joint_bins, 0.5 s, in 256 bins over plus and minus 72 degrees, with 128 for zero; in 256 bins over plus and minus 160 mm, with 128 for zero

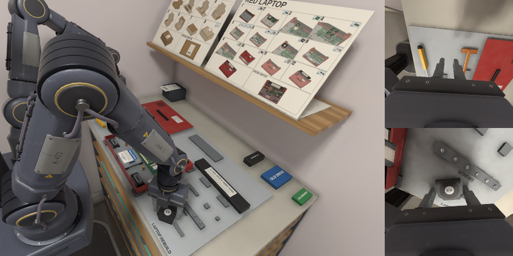R joints 6 21 -7 124 -30 35 -24, 355 -285 22, 0 0 -100, 59 -81 0, 68. L joints 9 18 -10 102 -20 55 83, 419 363 104, 0 0 -100, 100 1 0, 22. Torso joints 457. Base. Camera 134 -632 620, 53 64 -55, 81 -58 10

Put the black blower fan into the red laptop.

127 128 127 128 127 127 129 134 128 128 128 128 128 128 128 50 128 128 128 128
